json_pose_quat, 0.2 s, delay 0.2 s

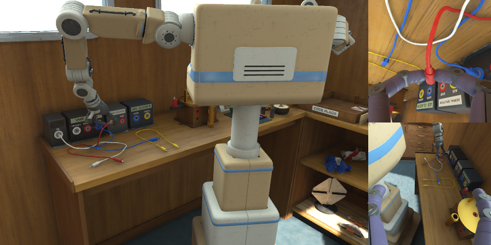R 319 -117 451, -26 86 -44, 93 34 11, 126, tips 0 -74 146, 0 74 147. L 242 529 101, 44 -28 -85, 38 92 -10, 8, tips 0 13 129, 0 -11 130. Base. Camera -967 343 562, 93 -11 -35, -11 -99 2
{"right": {"position": [0.319, -0.117, 0.451], "rotation": [0.406, -0.461, -0.712, -0.341], "gripper": 0.126, "thumb": [0.000, -0.074, 0.146], "index": [0.000, 0.074, 0.147]}, "left": {"position": [0.242, 0.529, 0.101], "rotation": [0.252, 0.176, 0.946, -0.098], "gripper": 0.008, "thumb": [0.000, 0.013, 0.129], "index": [0.000, -0.011, 0.130]}, "base": [0.000, 0.000, 0.000]}

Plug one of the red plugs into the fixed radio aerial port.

{"right": {"position": [0.319, -0.116, 0.451]}, "left": {"position": [0.253, 0.551, 0.098], "rotation": [0.266, 0.022, 0.962, -0.062], "gripper": 0.000, "thumb": [0.000, 0.004, 0.124], "index": [0.000, 0.005, 0.120]}}
